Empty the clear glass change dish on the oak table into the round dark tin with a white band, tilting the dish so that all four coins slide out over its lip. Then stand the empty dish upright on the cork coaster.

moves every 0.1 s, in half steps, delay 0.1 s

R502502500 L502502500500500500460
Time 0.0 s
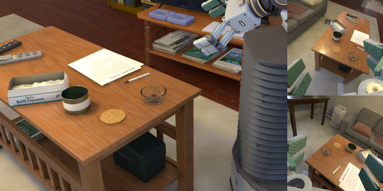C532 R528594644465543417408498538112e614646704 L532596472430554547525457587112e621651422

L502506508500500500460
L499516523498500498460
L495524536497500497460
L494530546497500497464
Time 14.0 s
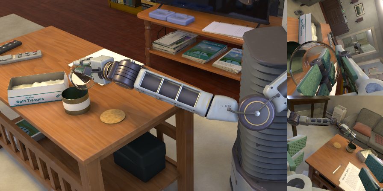C532 R528594645465543417408498538112e614646704 L436654549428518567492402518014e572667481

L530502489468508484500
L528504490468508484500
L529506492466508487500
L527510494466510487500
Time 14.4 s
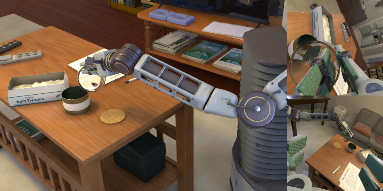C532 R528594644465543417408498538112e614646704 L442655547436543563482411542014e569660473

L528514496466510487500
L525516495465508487500
L525520495465508489500
L524522497465508489500
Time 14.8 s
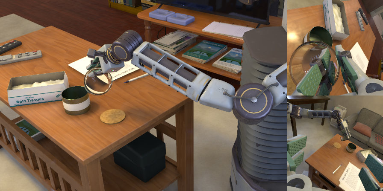C532 R528594644465543417408498538112e614646704 L448658546444564553478427564014e566653471

L522526497467508489500
L520528500465508489500
L520532500463510490500
L518532500463508491500
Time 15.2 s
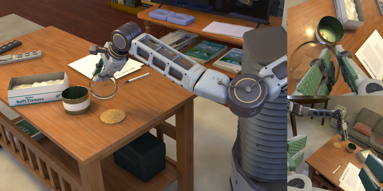C532 R528594644465543417408498538112e614646704 L452664546453580538477448582014e562648472

L516536501465508491500
L515540501465508491500
L515542501464508493500
L513544501464508493500
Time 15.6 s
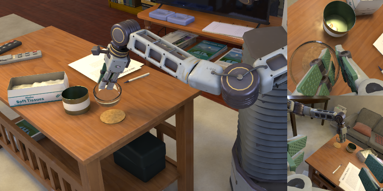C532 R528594645465543417408498538112e614646704 L455672547461590518480472594014e559643478

L511546502466508495500
L511548502468508495500
L510548500477506497500e495504536
L508548498
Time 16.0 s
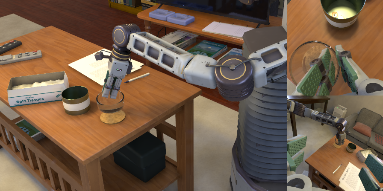C532 R528594645465543417408498538112e614646704 L457682547465594497485497599014e556641485

L505542497498500500500
L503530495
L502520498
L502512500
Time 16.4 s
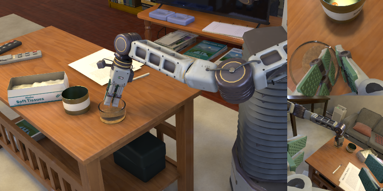C532 R528594644465543417408498538112e614646704 L458690547465594496485499599014e557644487

L502506500
L502504500500500500500
hold
hold
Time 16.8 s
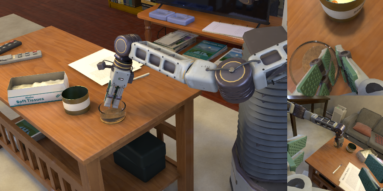C532 R528594645465543417408498538112e614646704 L458691547466594495485500599014e557644488

L502504500502500500531
hold
hold
L502500498
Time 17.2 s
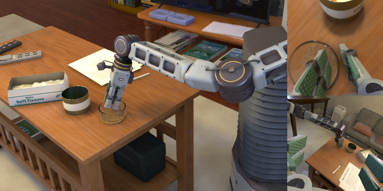C532 R528594645465543417408498538112e614646704 L458692547466594495485500599038e557644488

hold
hold
L502496498
L504490499
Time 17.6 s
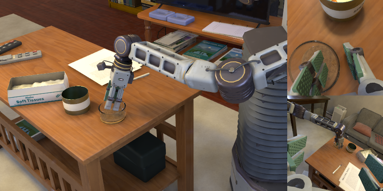C532 R528594645465543417408498538112e614646704 L458692547466594495485500599045e557644488

L508476500
L514460499
L520442500
L527434502
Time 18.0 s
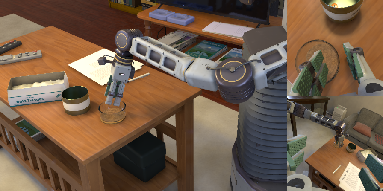C532 R528594645465543417408498538112e614646704 L459685547466594495485500599045e557643486

L532434505
L531442503
L527458502
L518474500
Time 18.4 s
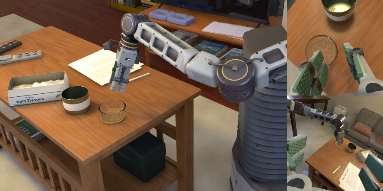C532 R528594645465542417408498538112e614646704 L466672548465594495485499599045e557640482

L512488499
hold
L502500500
hold
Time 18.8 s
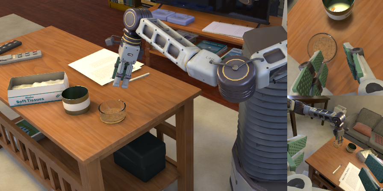C532 R528594645465543417408498538112e614646704 L468669548466594495485500599045e557639481

hold
hold
hold
hold
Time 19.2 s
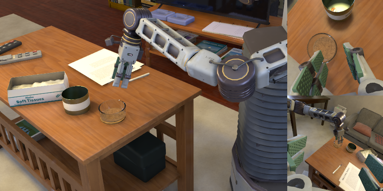C532 R528594645465543417408498538112e614646704 L467669549466594495485500599045e557639481

hold
hold
hold
hold
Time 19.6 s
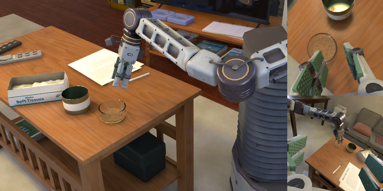C532 R528594645465543417408498538112e614646704 L467669549466594495485500599045e557639481

hold
hold
hold
hold
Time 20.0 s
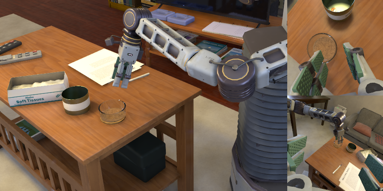C532 R528594645465543417408498538112e614646704 L467669549466594495485500599045e557639481

hold
hold
hold
hold
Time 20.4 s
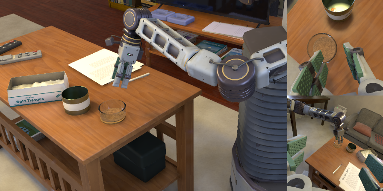C532 R528594645465543417408498538112e614646704 L467669549466594495485500599045e557639481

done
